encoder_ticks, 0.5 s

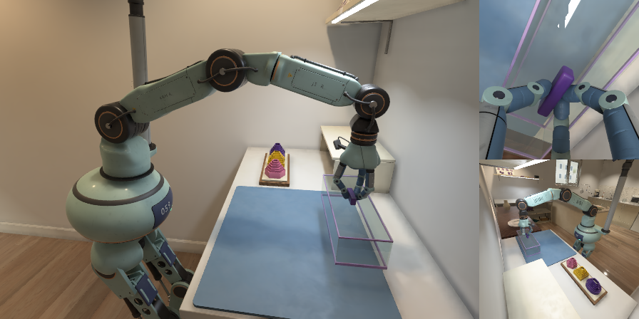R joints 5 55 47 1 73 -5, 665 -62 154, -1 0 -100, 100 -1 -1, 8, tips 0 -17 146, 7 7 143, -6 7 143. Torso joints 300. Base. Camera 476 -740 525, -16 91 -38, 99 17 -2
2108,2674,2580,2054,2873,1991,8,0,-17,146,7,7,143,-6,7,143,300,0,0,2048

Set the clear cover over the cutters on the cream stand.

2082,2513,2801,2051,2814,2017,0,0,6,133,-1,-10,133,2,-10,133,300,0,0,2048
